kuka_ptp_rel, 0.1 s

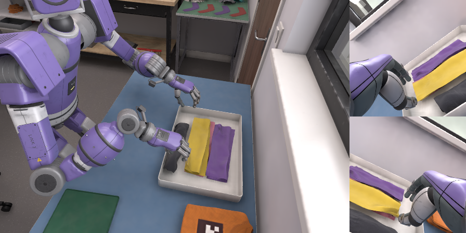R joints 38 29 -27 128 5 -75 45, 501 -122 118, 29 15 -95, 96 -5 28, 39, tips 15 20 124, 21 74 125, 4 74 125, -13 75 122. L joints 41 36 -32 130 5 -79 44, 489 144 119, 27 -1 -96, -96 3 -28, 39, tips 15 -20 124, 21 -74 126, 4 -74 126, -12 -75 122. Torso joints 431. Base. Camera 582 -604 762, -14 71 -69, 97 23 3

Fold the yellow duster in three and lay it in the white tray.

R: PTP_REL {A1 -0.13, A2 0.40, A3 0.37, A4 1.33, A5 0.17, A6 -0.99, A7 -0.08}
R: GRIP(39.6)
L: PTP_REL {A1 -0.03, A2 0.28, A3 0.28, A4 1.14, A5 -0.06, A6 -0.99, A7 0.04}
L: GRIP(39.3)
